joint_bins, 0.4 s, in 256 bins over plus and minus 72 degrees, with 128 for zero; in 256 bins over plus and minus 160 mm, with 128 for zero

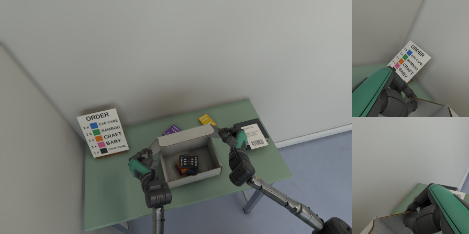R joints 73 14 -52 85 -4 -79 130, 742 -38 190, 76 42 -49, 48 -87 0, 0, tips 14 37 124, 18 50 125, 6 45 63, -10 42 56, -22 42 51. L joints 46 13 -8 103 -13 -73 99, 712 267 190, 83 -30 -48, -33 -94 1, 0, tips 13 -35 124, 18 -48 125, 6 -45 63, -10 -43 56, -22 -42 51. Torso joints 163. Base. Camera 308 149 933, 59 -2 -81, -14 -99 -8

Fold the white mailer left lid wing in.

129 119 125 126 119 112 136 0 129 129 127 128 128 128 128 128 128 128 128 128 128 128 128 130 128 117 130 115 113 143 0 128 128 128 128 128 128 128 128 128 128 128 128 128 128 128 128 128 128 128
